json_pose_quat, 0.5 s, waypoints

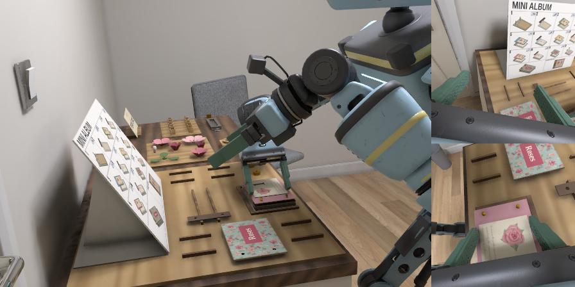R 434 6 47, -7 66 -75, 100 10 0, 85. L 557 310 257, 77 -27 -58, -34 -94 -1, 110. Base. Camera 604 1015 482, -4 -96 -29, -100 6 -7
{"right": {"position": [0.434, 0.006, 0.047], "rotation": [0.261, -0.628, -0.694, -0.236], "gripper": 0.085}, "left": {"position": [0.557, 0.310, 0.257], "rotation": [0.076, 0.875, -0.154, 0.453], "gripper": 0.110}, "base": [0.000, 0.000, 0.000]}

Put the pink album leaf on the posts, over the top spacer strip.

{"right": {"position": [0.435, 0.005, 0.042], "rotation": [0.262, -0.628, -0.694, -0.237], "gripper": 0.100}, "left": {"position": [0.556, 0.310, 0.257], "rotation": [0.078, 0.873, -0.161, 0.453]}, "base": [0.000, -0.001, 0.000]}
